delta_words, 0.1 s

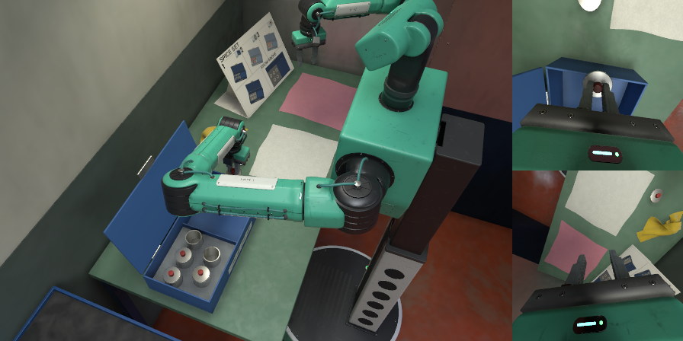R 177 915 1232, 0 100 -1, -95 0 -31, 44. L -87 1138 906, -1 100 0, 93 1 -37, 16. Base. Camera 2135, -1 78 62, 100 1 0

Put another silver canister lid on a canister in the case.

R right 0 tipaway 0 L left 12 up 2 near 47 tipaway 0 close 6 B500500500
